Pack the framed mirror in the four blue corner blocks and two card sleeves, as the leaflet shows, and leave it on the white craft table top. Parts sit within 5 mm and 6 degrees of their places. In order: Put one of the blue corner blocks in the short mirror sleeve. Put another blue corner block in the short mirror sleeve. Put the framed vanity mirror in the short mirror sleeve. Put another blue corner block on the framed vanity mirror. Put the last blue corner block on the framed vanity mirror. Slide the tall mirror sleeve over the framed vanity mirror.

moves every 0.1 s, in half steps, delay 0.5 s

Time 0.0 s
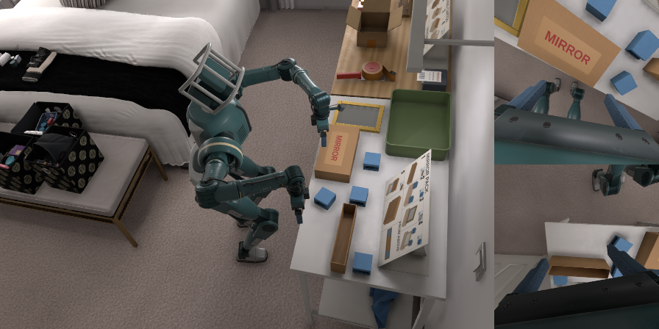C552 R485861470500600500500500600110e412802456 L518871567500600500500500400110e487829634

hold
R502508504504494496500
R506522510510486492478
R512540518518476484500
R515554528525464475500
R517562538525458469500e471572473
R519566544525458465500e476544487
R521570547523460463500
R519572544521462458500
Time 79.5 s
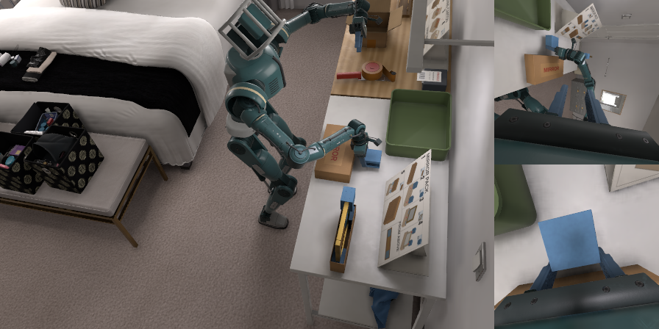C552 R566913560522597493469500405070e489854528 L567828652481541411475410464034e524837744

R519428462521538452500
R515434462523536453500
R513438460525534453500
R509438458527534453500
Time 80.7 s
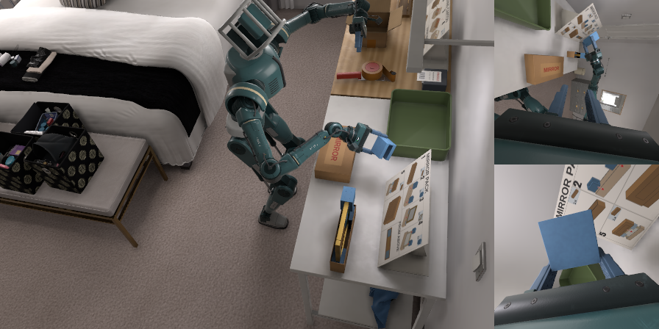C552 R575858534590542486456580459070e461850510 L567828652481541411475410464034e524837744

R470438407549502461500
R466442403551500465500
R462448401549498469500
R460454401547496473500
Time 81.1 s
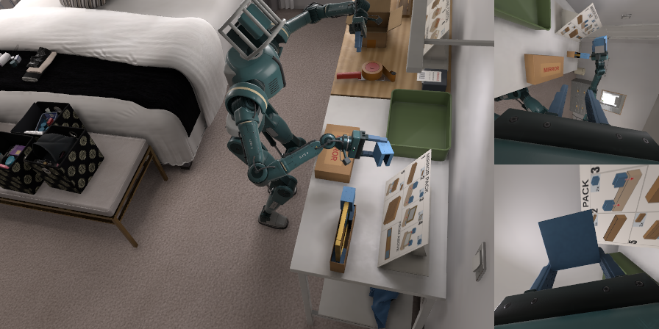C552 R572842517598514485485599493070e449851507 L567828652481541411475410464034e524837744

R458460399547494479500
R458468401546494485500
R458476407544494493500
R460484413540496499500e480426490
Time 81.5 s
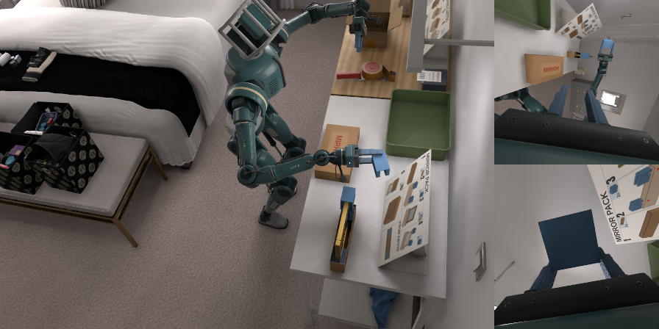C552 R564827494598490485515593535070e437850506 L567828652481541411475410464034e524837744

R458492415540500503500
R458506423542500507500
R454510423546502509500
R448528427552506513500
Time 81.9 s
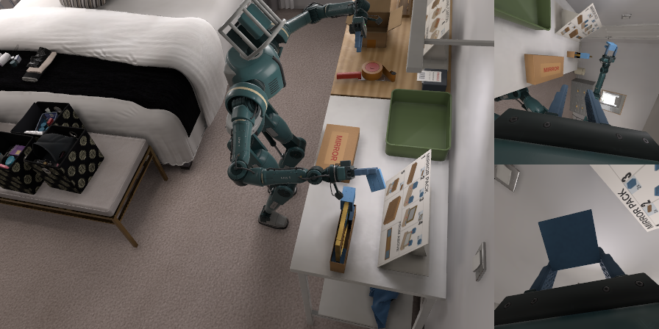C552 R556820475597483485523575562070e431841504 L567828652481541411475410464034e524837744

R440546429556510515500
R433566438556514515500
R433582454552514515500
R439594471540512511500
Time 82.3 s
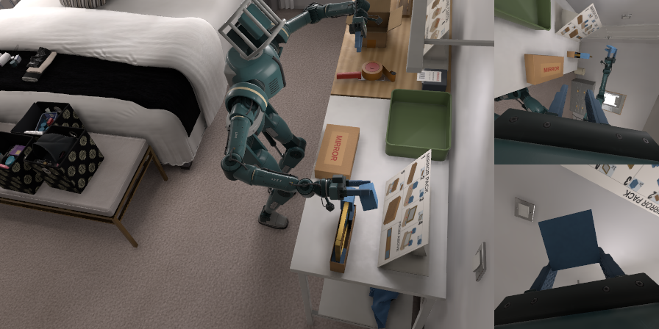C552 R546819457598490481521553582070e427827503 L567828652481541411475410464034e524837744

R448600483526510507500
R464588493516508504500
R482566498512504504500
R492544500508502504500
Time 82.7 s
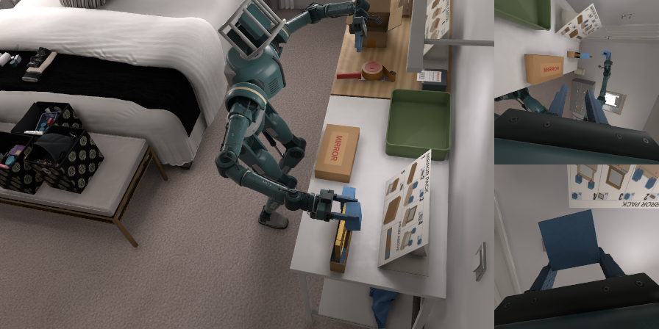C552 R532830442596510474524518595070e422823503 L567828652481541411475410464034e524837744

R498522502
R500508502
hold
hold
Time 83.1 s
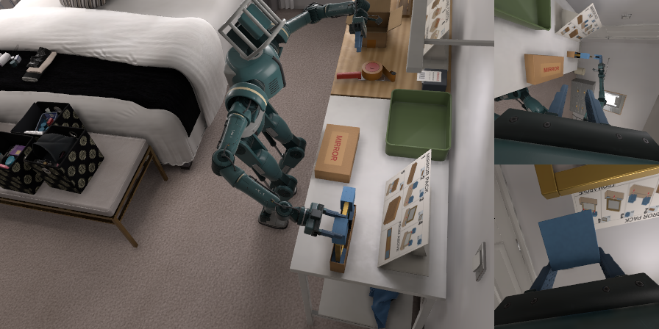C552 R522851439593520470530501595070e418822504 L567828652481541411475410464034e524837744

R498506492
R496516486498502498500
R496526490
R498532496
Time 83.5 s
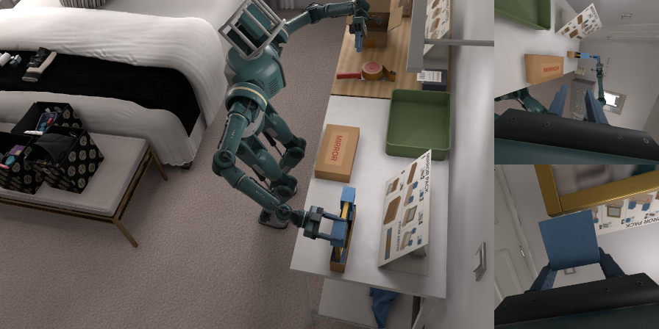C552 R522855439593522470531500595070e418822504 L567828652481541411475410464034e524837744

R500538500
R502542504
R500544504
R500538502
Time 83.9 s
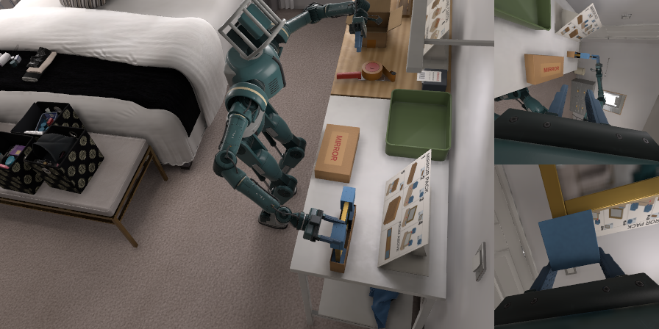C552 R522857437593521469531500595070e419823504 L567828652481541411475410464034e524837744

R500524502
R500512500
hold
hold
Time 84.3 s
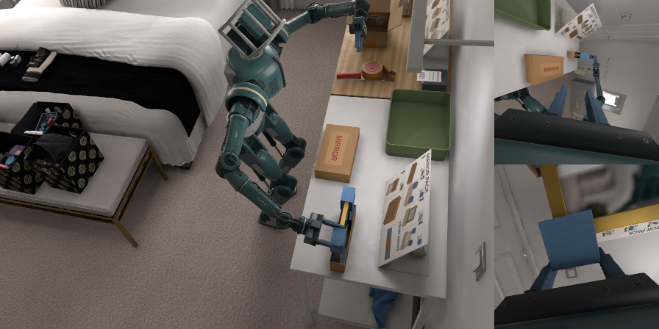C552 R522866437593521469532500595070e422825503 L567828652481541411475410464034e524837744

hold
R500500500502500500513
hold
hold
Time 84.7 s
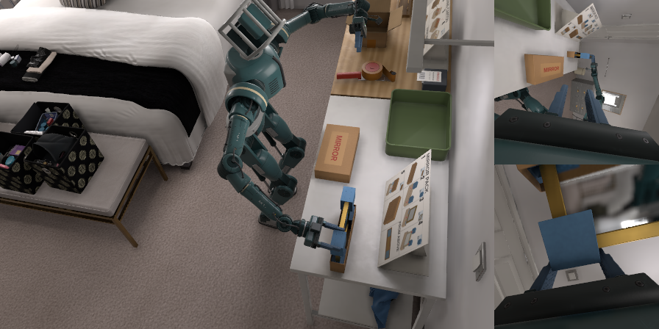C552 R522870437593521469532500595070e424827503 L567828652481541411475410464034e524837744

hold
hold
hold
R486480506 L484516488
R468460511500498500500 L467536475502500500496
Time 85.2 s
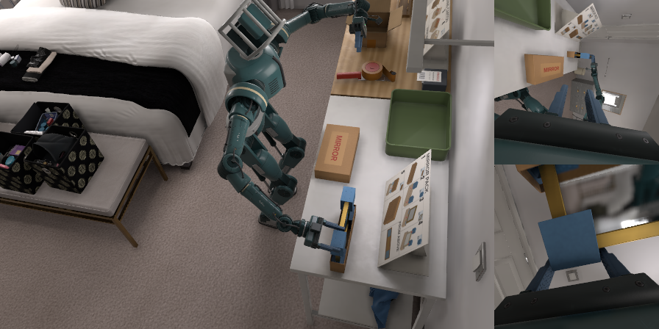C552 R522870437593521469532499595083e424827503 L567828652481541411475410464034e524837744

R456444515500498498500 L451552467
R457438523498494498500 L439564461502500498500
R471442543488478496500 L435574456510496492500
R489452564476460493500e476486509 L435578456522492489500
R506468576472450495500 L437580459530490485500
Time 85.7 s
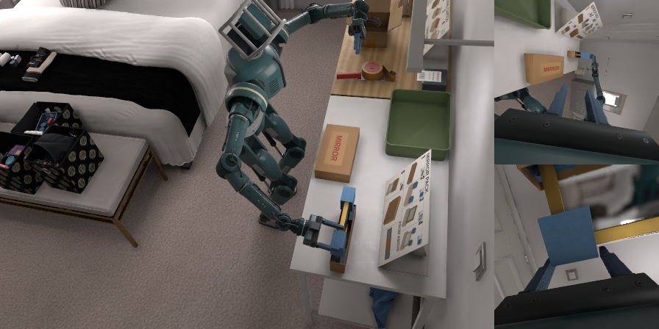C552 R520868438593521469531499595083e422826503 L564831650481541411475410464034e524837744

R518480584472446497500 L439582459532488481500
R522488589472442501500 L439580461537488479500
R522492587474442505500 L439580463541488479500
R522496585476442509500 L441582463543488479500
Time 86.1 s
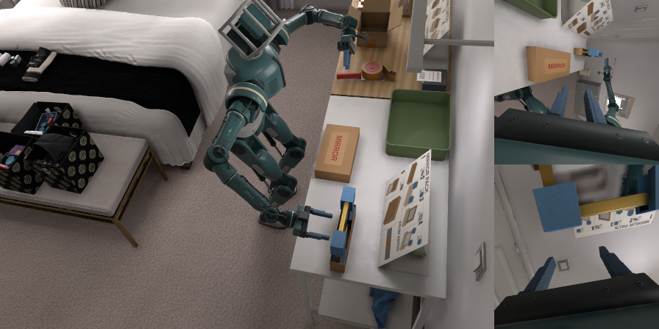C552 R512854448597516483516508598083e411817507 L549848640486550415472415455030e519840748

R522498581478444511500 L445582465545486477500
R520500578478444513500 L449582467547486475500
R516502576478444513500 L451584467549484475500
R514504572478446515500 L461586469551484475500
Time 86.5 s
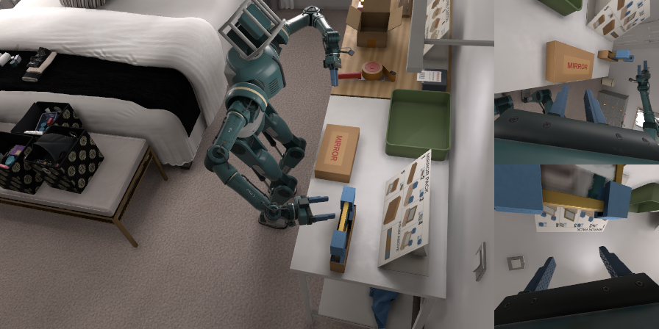C552 R516850467596517521474529592083e414818506 L535866631502573432466436431030e525842741

R514502568478446517500 L471584475549486477500e520520338
R512502566476446519500 L484570484534492485500e511496392
R510504564475448521500 L500552490518496492500e507484448
R511502562475448521500 L504532496e505484478
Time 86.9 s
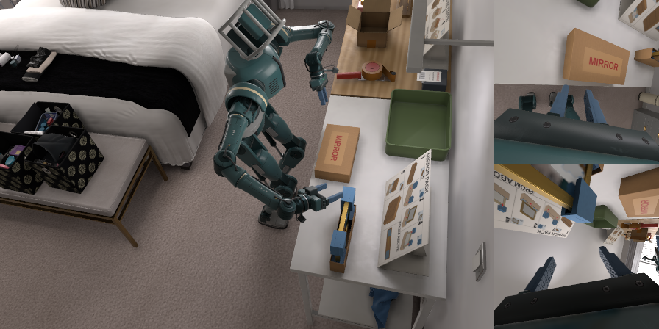C552 R521850485577533555436539567083e422824503 L523885623522590462465471411030e539851712

R511502556477450521500 L502514498502500500500e504486490
R507502544482462518500 L500504500e502492496
R505500532488474512500
R502500520492484506500
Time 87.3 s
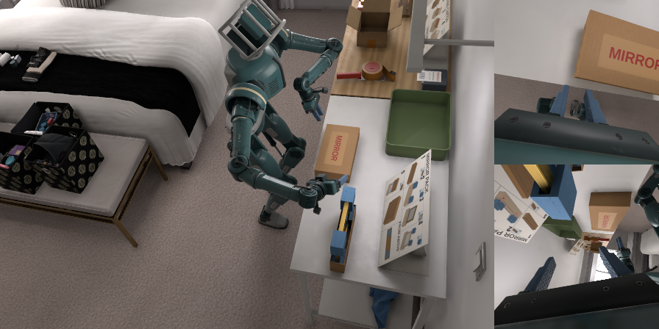C552 R524851500544554572411536528083e438830502 L520900619536593488470500405030e543852687

R502502508496492504500
hold
R500500502
hold
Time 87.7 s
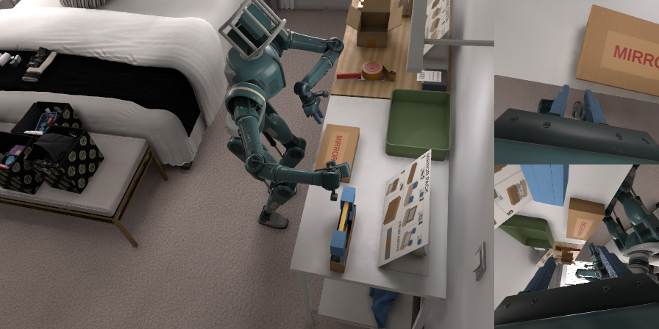C552 R525851509516567572403526498083e451831503 L520902619536593490470501404030e543850686

hold
hold
L508520498
L514540496502498500500
